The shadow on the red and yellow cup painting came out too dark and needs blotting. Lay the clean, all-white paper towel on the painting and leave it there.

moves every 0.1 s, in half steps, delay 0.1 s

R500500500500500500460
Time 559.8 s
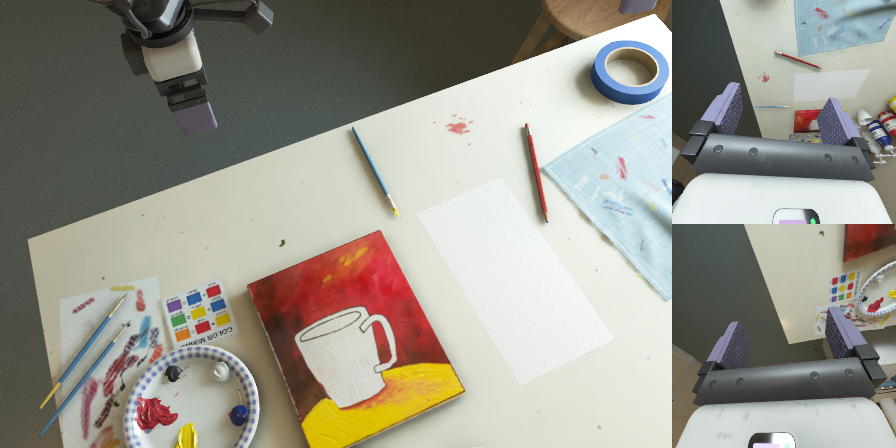C563 R450652369501600499529499404094e371610391 L576642397496600495519495402094e608606475

R506502498498492500460
R517506493496478498460
R531512488492460497500
R543518485488444499466
R551522481486430499500
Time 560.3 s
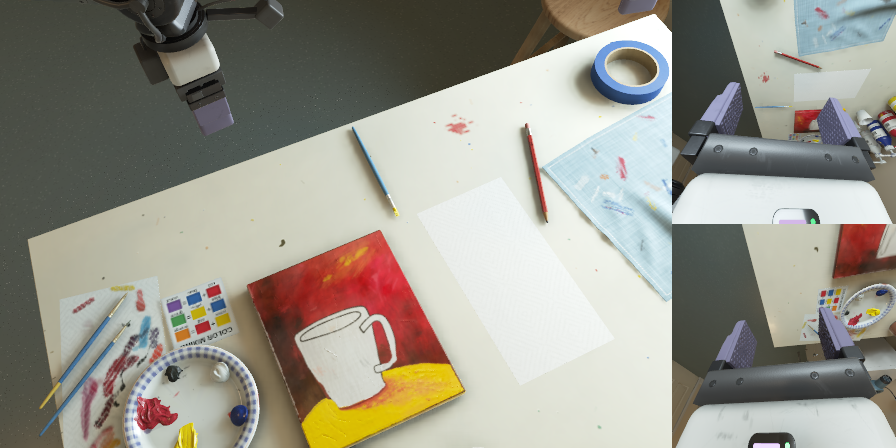C563 R455654367503600495549495413074e373611389 L576642397496600495519495402094e608606475

R560524480484422501500e542504479
R562524478482418503500e546504479
R562524476480416505500e548508479
R562524476479416507500e545510481
R562524478477418508500e547506483
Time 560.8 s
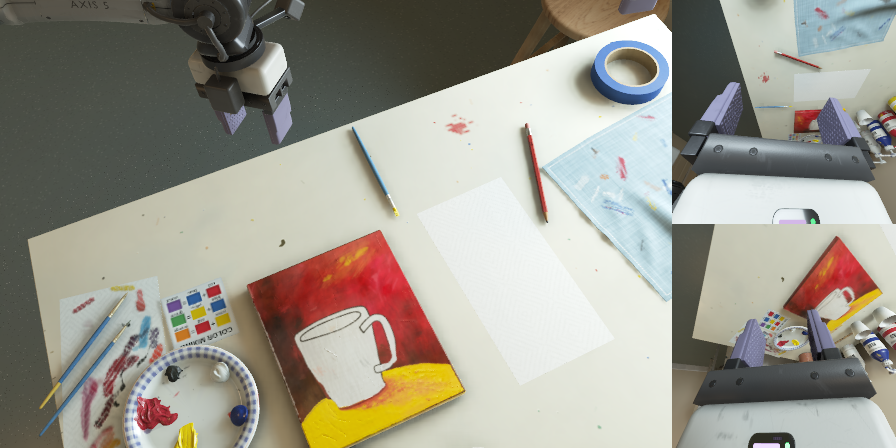C563 R471661361508598483595487471053e385613383 L576642397496600495519495402094e608606475

R562526478477418510500
R562526478477418514500
R562524478475418516500
R562524478473420516500e553504490
R562524476473422520500e555500492
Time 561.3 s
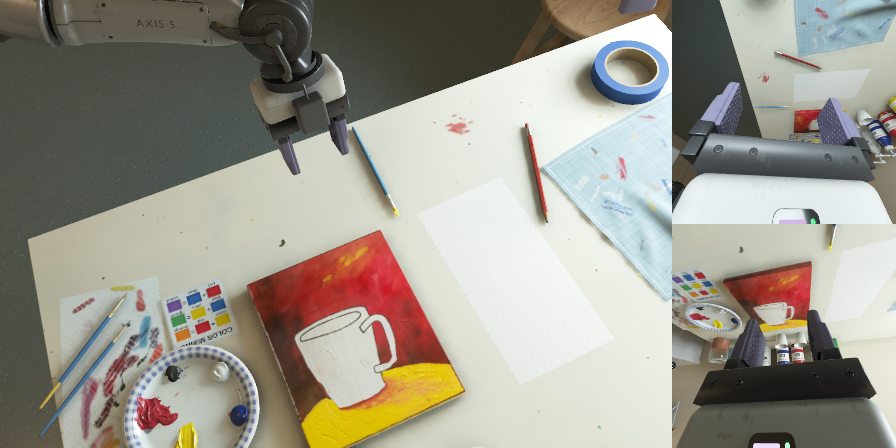C563 R488667355514594470588502547053e399616378 L576642397496600495519495402094e608606475

R562522478472422522500e555500494
R562522478472422524500
R562524478470424526500
R562524478470424528500
R562524478468426530500e558498502
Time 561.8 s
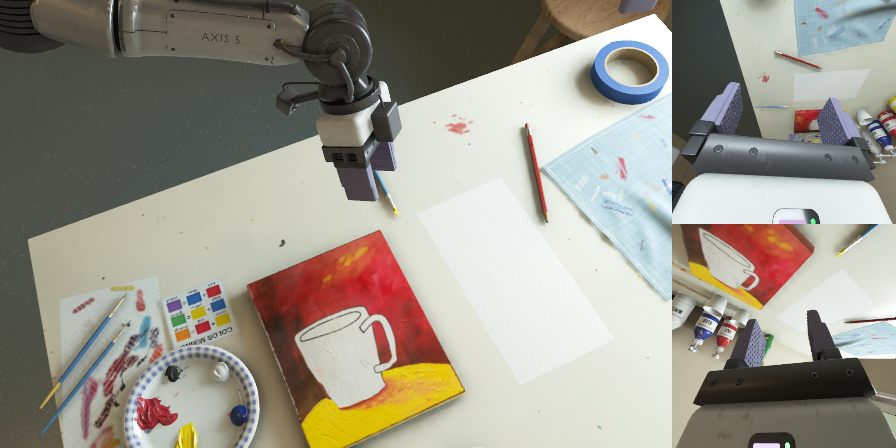C563 R505674349519589458531535588053e414617377 L576642397496600495519496402094e608606475

R562522478468428532500e562496504
R562522478468428534500e562498506
R562524478465430536500
R560526478465430538500
R560526480465432540500
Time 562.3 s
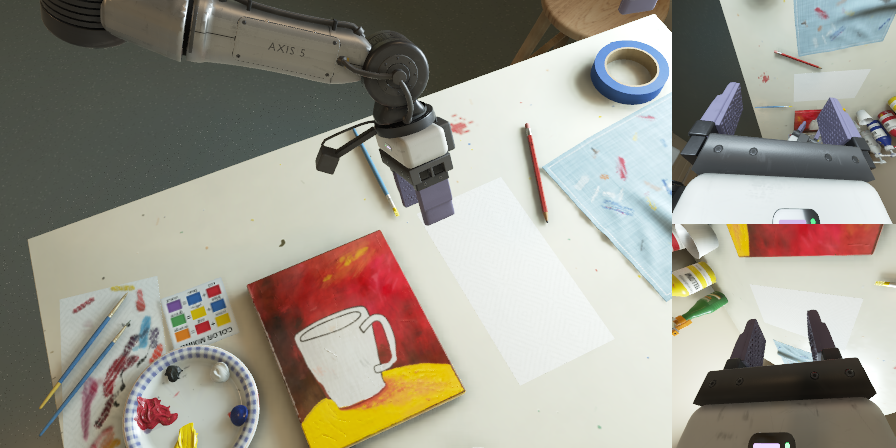C563 R521680342524581447459558570053e432617378 L576642397496600495519495402094e608606475

R560526478463434542500
R560530480463436542500e571510519
R558534480463438544500e571512523
R556534480461440547500e566522525
R551538481461440547500e557540520
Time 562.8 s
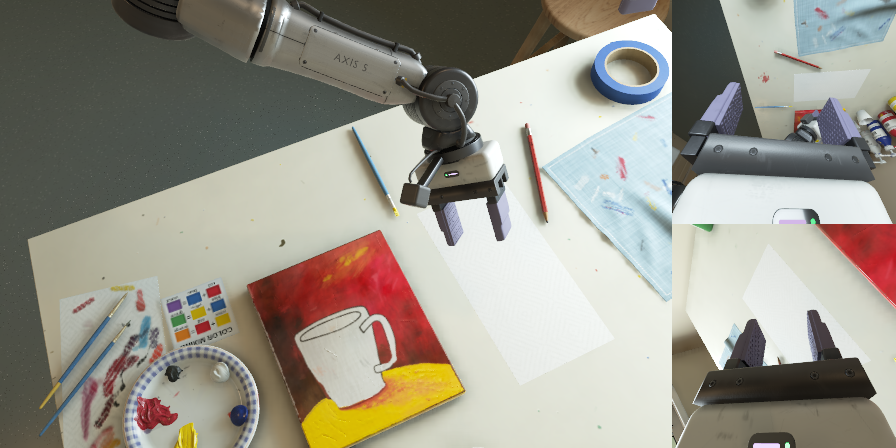C563 R537689337529572437411544509053e450620382 L576642397496600495519495402094e608606475

R547538483463446544500e543556515
R539538485467456540500e535560514
R531534490476468532500e527554514 Le500498500
R523530492482478523500e523542514
R515526493489486513500
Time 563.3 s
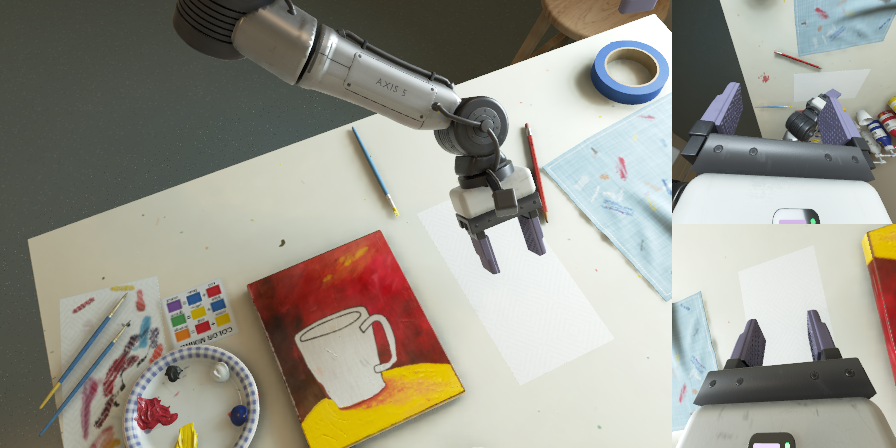C563 R548698333532564430407505463053e462633387 L576642397496600495519496402094e608606475

R508520497
R506512498
hold
hold
hold
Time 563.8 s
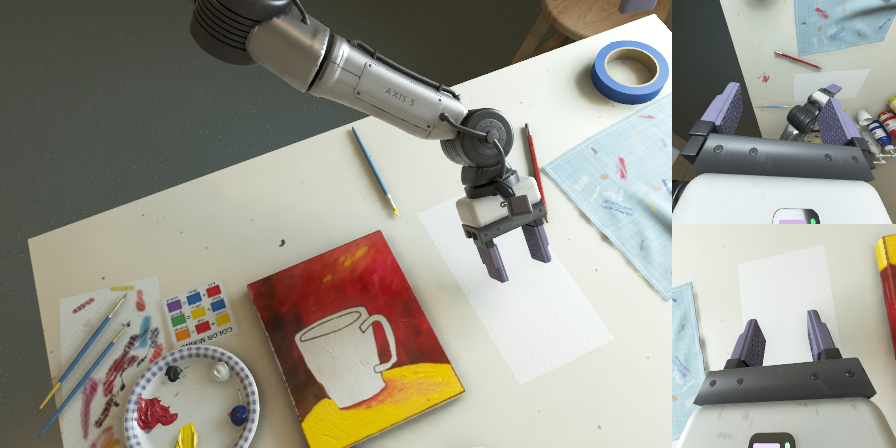C563 R550702332532563429409500459053e466638389 L576642397496600495519495402094e608606475

hold
R500502500
R502506500498500500500
R502510502
R502510502500502500500
R502510500e500518502
R504510500500502500500e498524502
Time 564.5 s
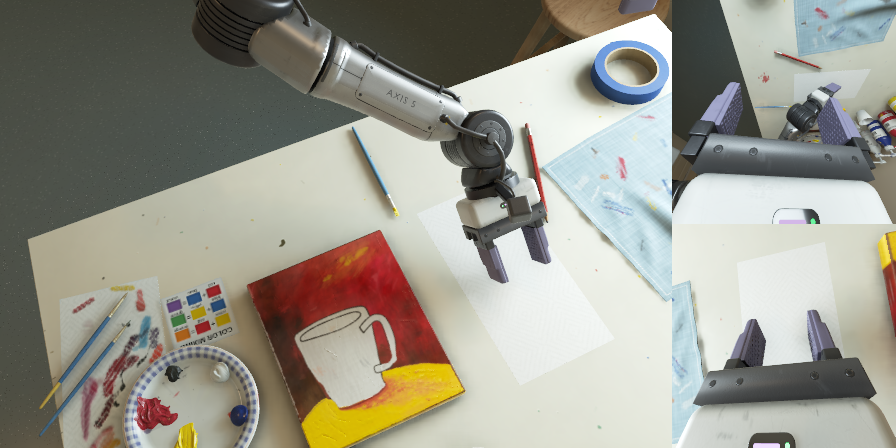C563 R551704332532562428409500459053e466640389 L576642397496600495519495402094e608606475

R502510500e500520502
R502508502
R502510500
R502510500
R500512500
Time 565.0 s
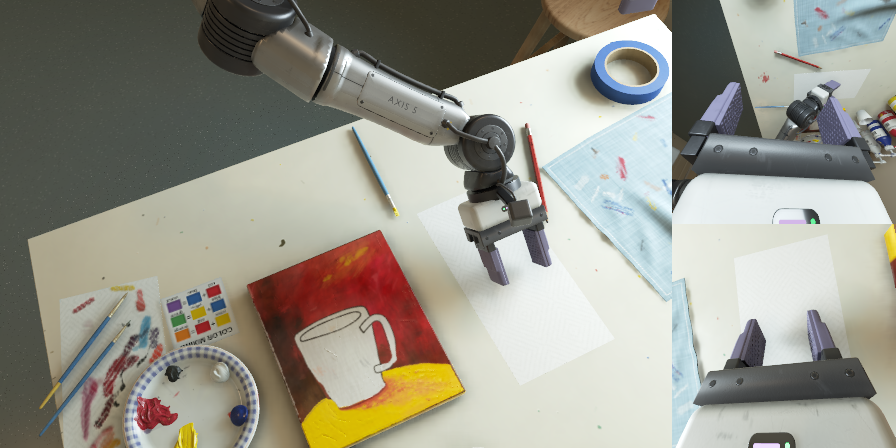C563 R551706332531562428408500460053e467644390 L576642397496600495519495402094e608606475

R500512500
R500512500
R500512502
R500518502
R500500502
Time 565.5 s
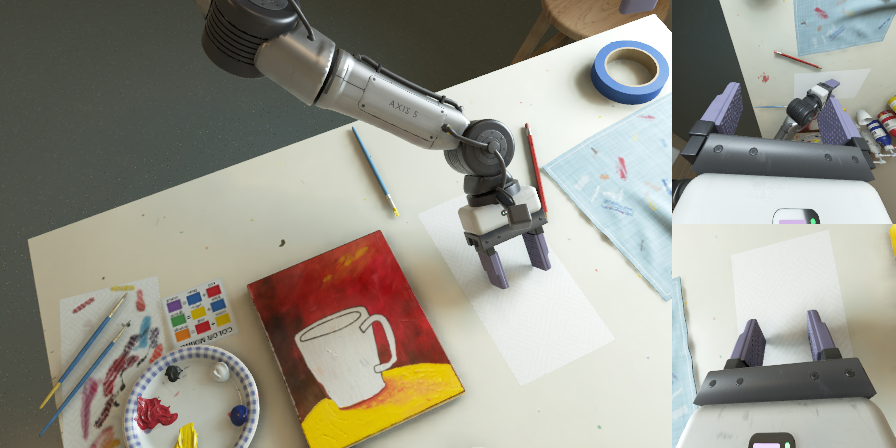C563 R552708332531562428408500460053e467646391 L576642397496600495519495402094e608606475

hold
hold
hold
hold
hold
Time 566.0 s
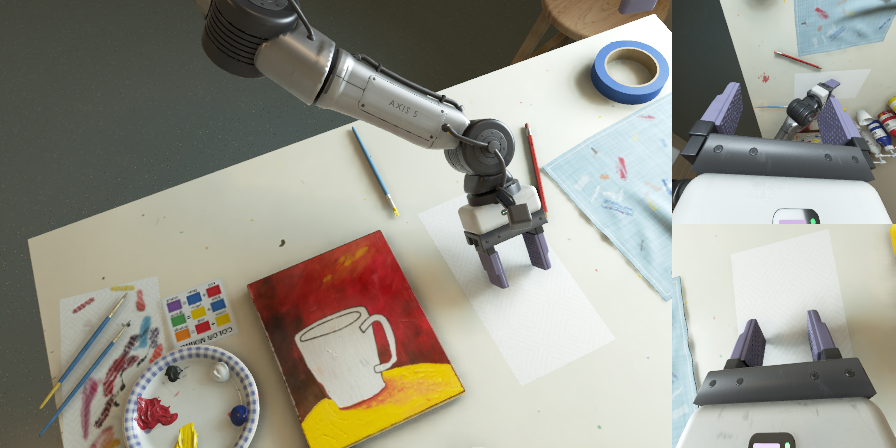C563 R552708332531562428408500460053e467646391 L576642397496600495519495402094e608606475

R498504502
R498506502500502500492
hold
R500506502500500500500
hold
R498506502500500500492
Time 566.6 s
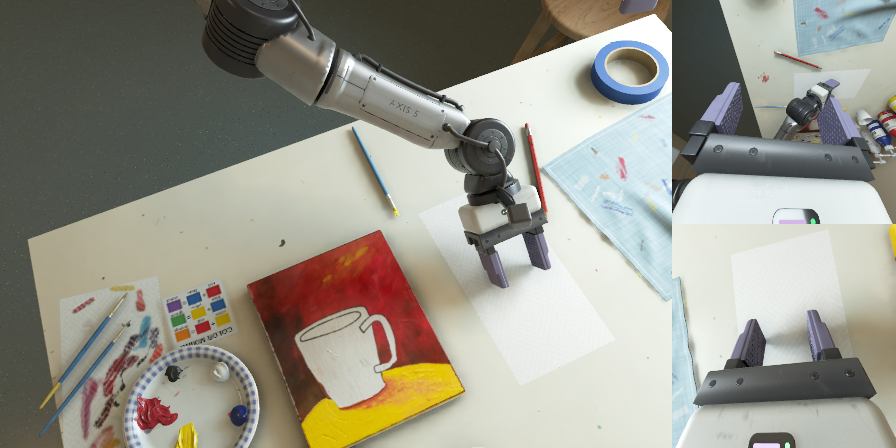C563 R552708332531562428408500461049e467646391 L576642397496600495519495402094e608606475

R498506502500500500492
R498506500502500502492
R500506502502500502492
R500506502500500500492
R498506502500500500492
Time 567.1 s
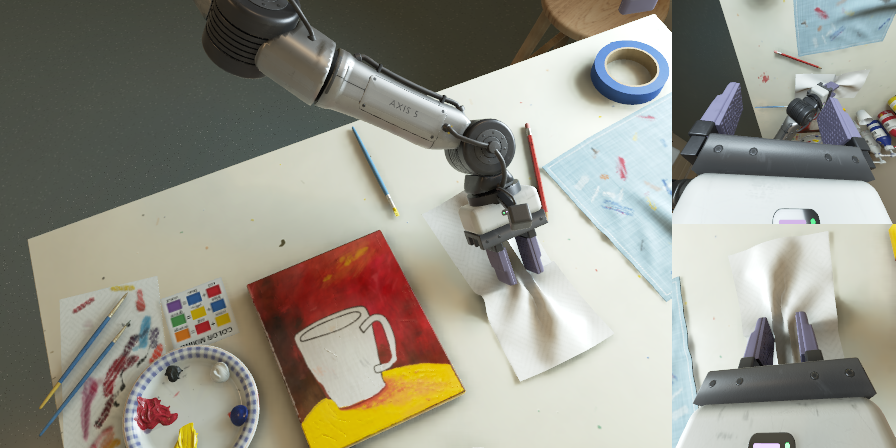C563 R552708332531562428408500461030e467646391 L576642397496600495519495402094e608606475

R498506502500500500492
R498506502500500500492
R498506502502500500492
R498506500502500502494
R498506500500500502496
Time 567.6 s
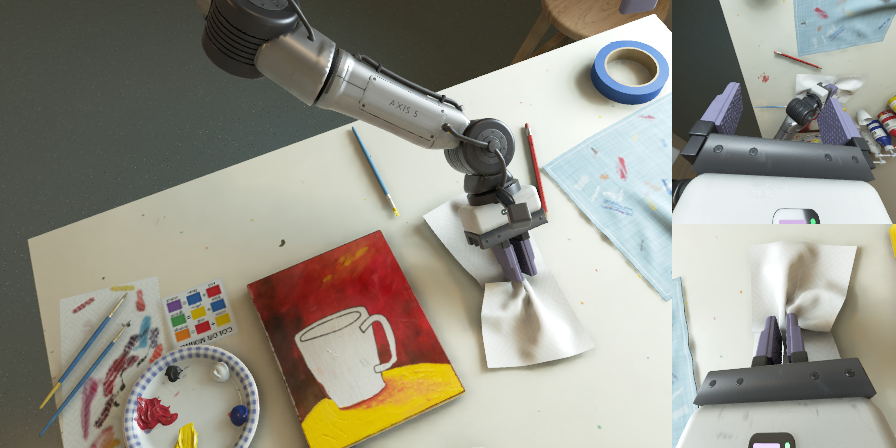C563 R552708332531562428408500461010e467646391 L576642397496600495519495402094e608606475

R498506502500500500497
hold
hold
R498502502500500500497
R498484502
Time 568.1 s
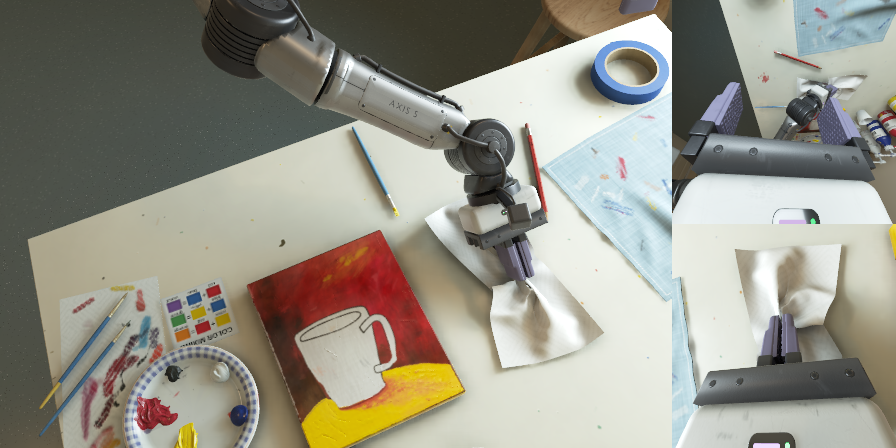C563 R552708332531562428408500461002e467646391 L576642397496600495519495402094e608606475

R498460502
R496430498
R492414493
R487418491
R482436493e479450487
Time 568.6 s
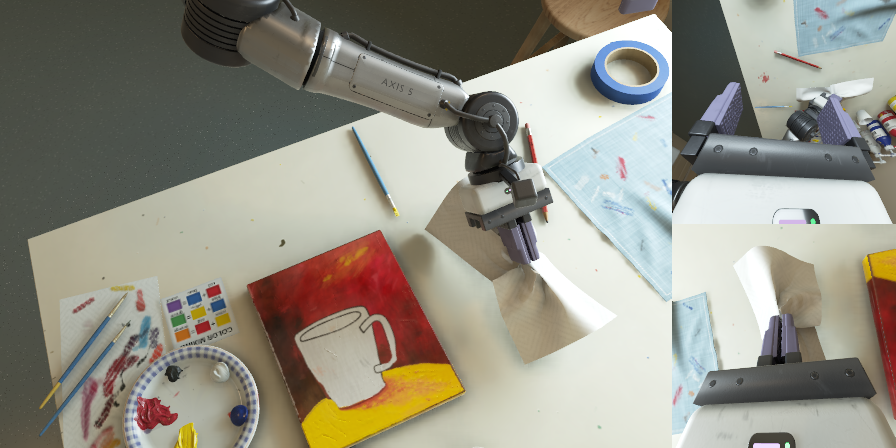C563 R550692332531561428408500460002e463637387 L576642397496600495519495402094e608606475

R488464497
hold
hold
hold
hold
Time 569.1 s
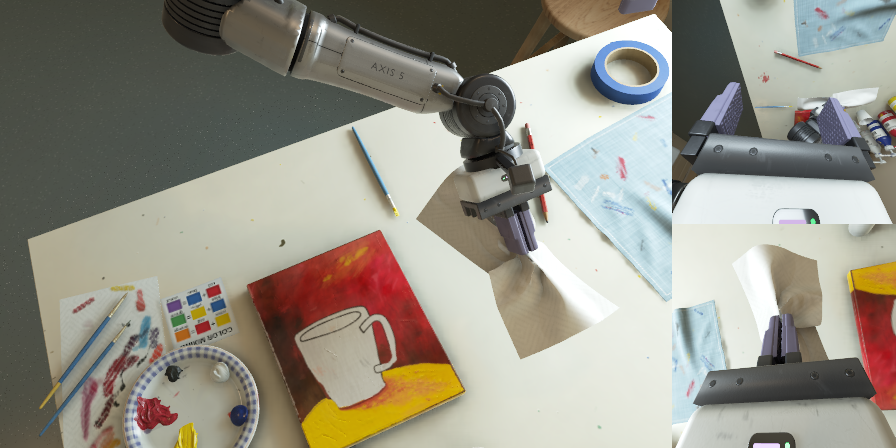C563 R548686331531562428408500461002e460630386 L576642397496600495519495402094e608606475

hold
hold
R500500500
hold
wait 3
R481500491
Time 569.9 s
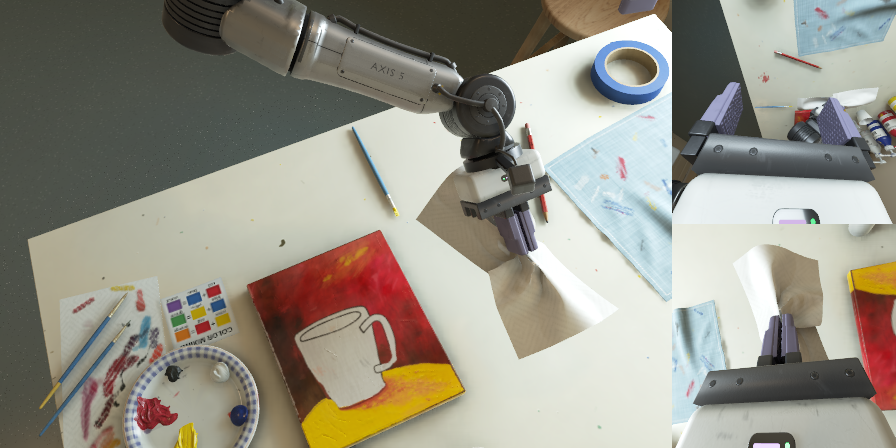C563 R548686331531562428408500461002e460630386 L576642397496600495519495402094e608606475

R457500481502500502500
R430500471
R412500466
R404500461
R404502461502502500500e417482478
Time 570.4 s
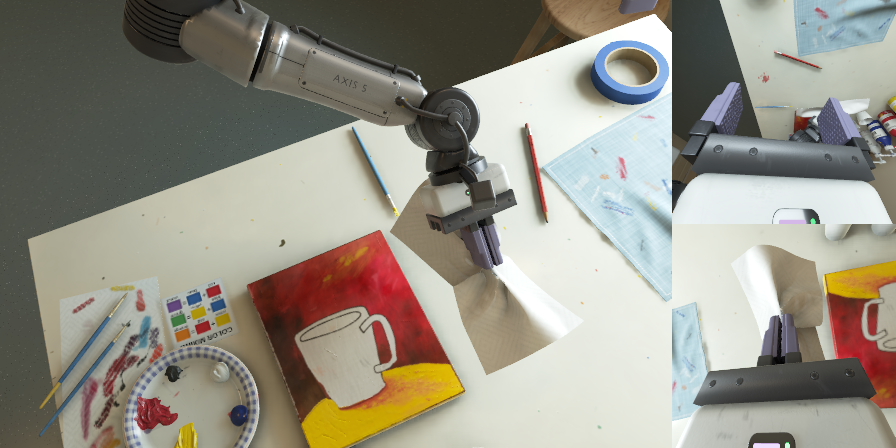C563 R535686326531562428408500461002e447627380 L576642397496600495519495402094e608606475

R406502462e423484483
R406500462502500500500e421486487
R404504461
R408510464
R424538469502500502500
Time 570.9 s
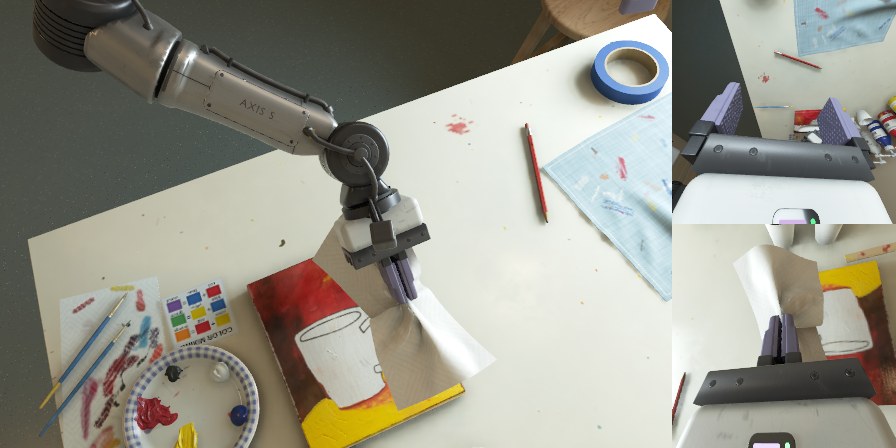C563 R509686316530563429408500461002e425624376 L576642397496600495519495402094e608606475

R445564478
R473568490
R490556497500502500500
R500540500
R502526500
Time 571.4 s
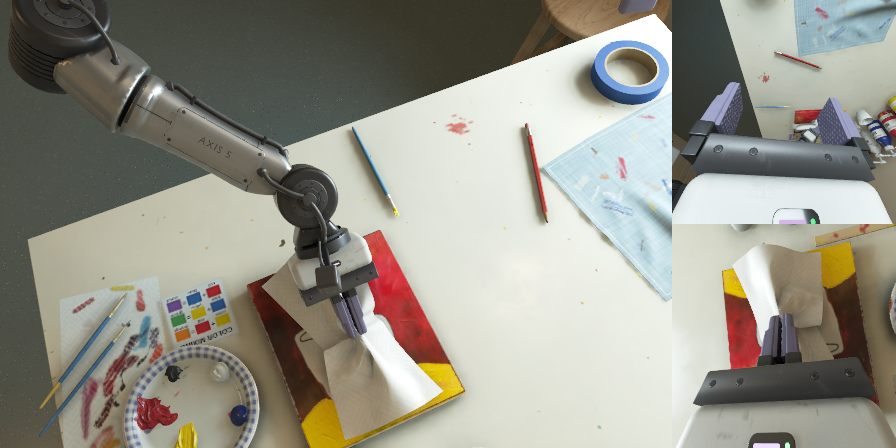C563 R496700311529564429408500461002e417632375 L576642397496600495519496402094e608606475

R500518500
R500514500
R500508500
hold
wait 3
R500500502500500500500
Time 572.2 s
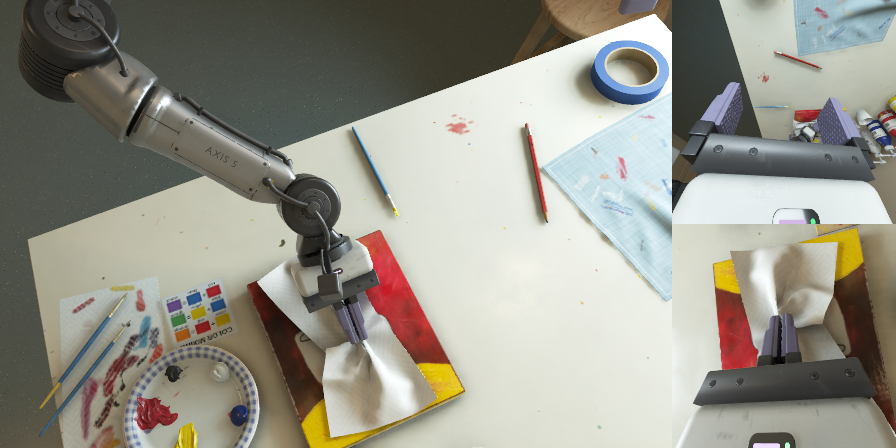C563 R496704310529564429408500462002e418635375 L576642397496600495519495402094e608606475

hold
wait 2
R500502500500500500540
R500502500500500500540
R500500500500500500540
R500500500500500500540
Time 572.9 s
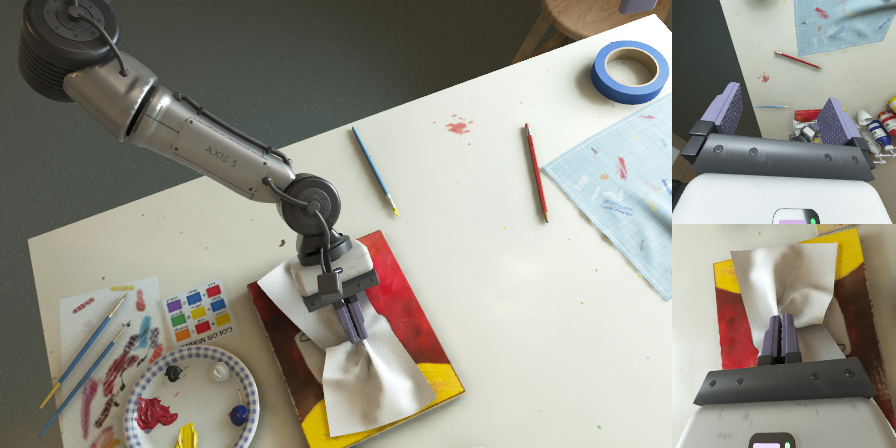C563 R496704311530564429408500462002e418635375 L576642397496600495519495402094e608606475

R500502500500500500540
R500502500500500500540
R500502500500500500536
hold
hold
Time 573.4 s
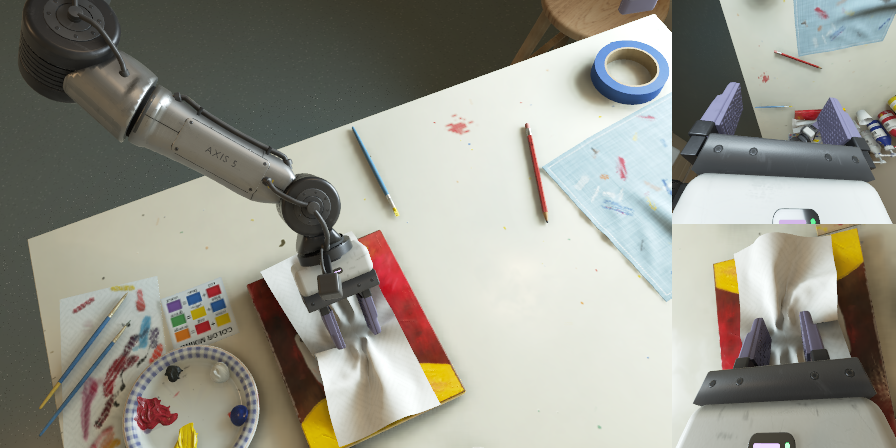C563 R496704311530564429408500462042e418635375 L576642397496600495519495402094e608606475

hold
hold
R500490502
R498474502
R488450501
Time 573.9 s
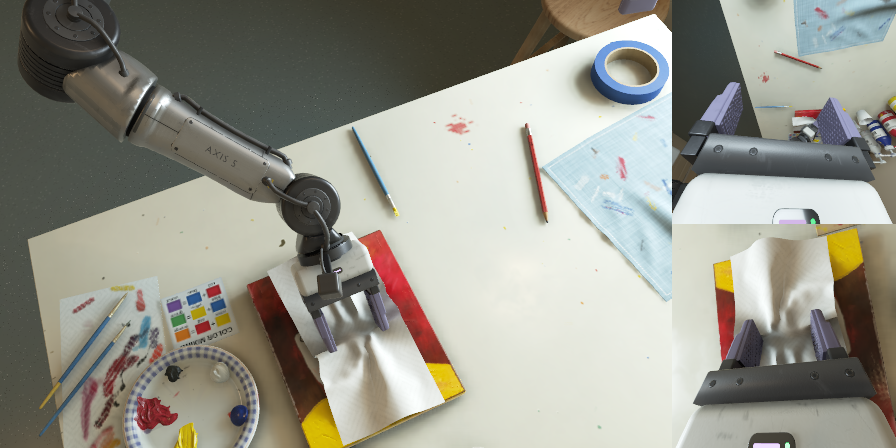C563 R496703311530564429408500462061e418635375 L576642397496600495519495402094e608606475

R474430504502500500500
R451430509
R433446513
R423460517
R419464516
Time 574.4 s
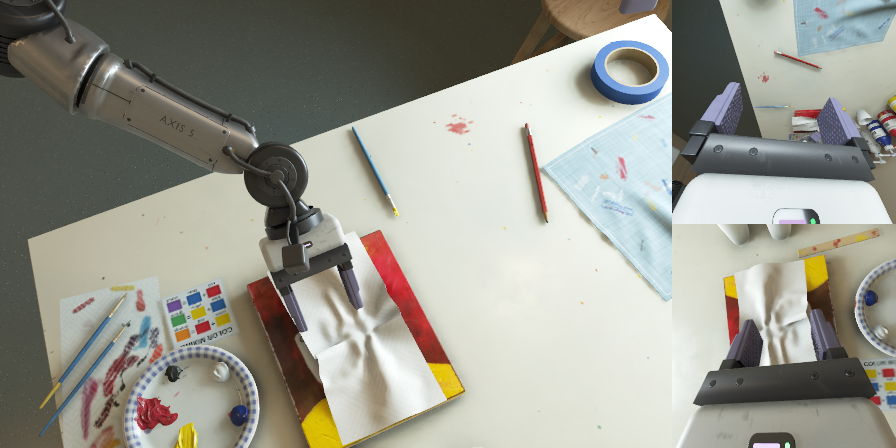C563 R486688313530564429408500462061e405624376 L576642397496600495519495402094e608606475

R417466516
R417468516
R429474515
R447482512
R472488506
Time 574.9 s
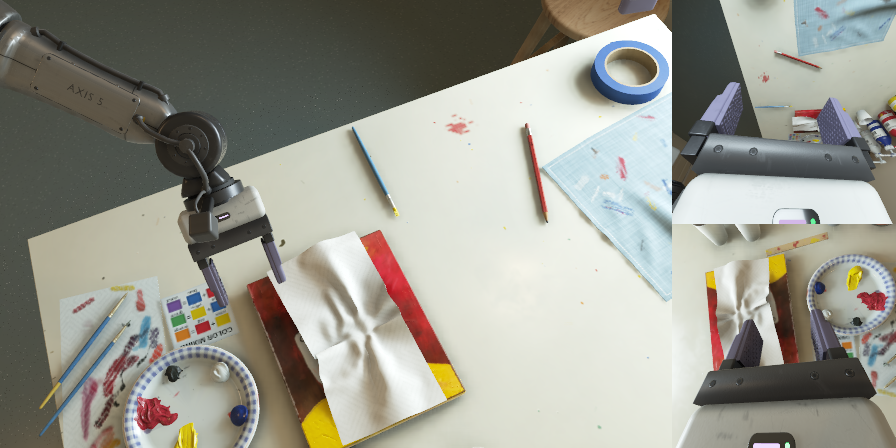C563 R465679318530564429408500462061e383618383 L576642397496600495519495402094e608606475

hold
hold
hold
hold
hold
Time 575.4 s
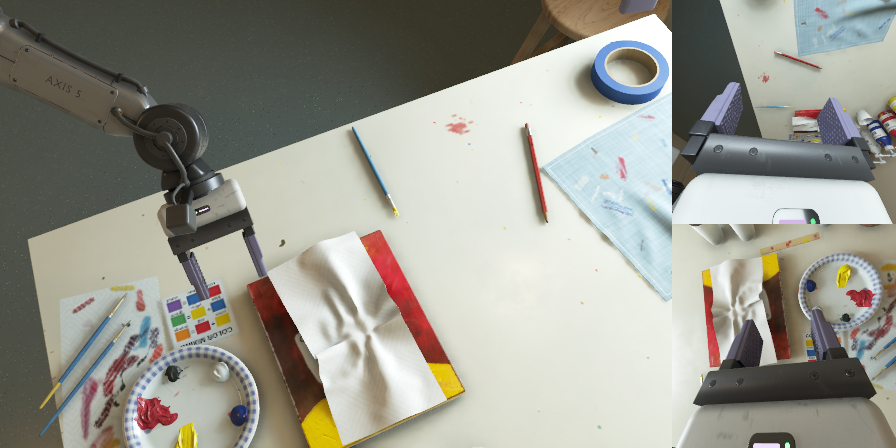C563 R461677318530564429408500461061e379617384 L576642397496600495519495402094e608606475

hold
hold
hold
hold
hold
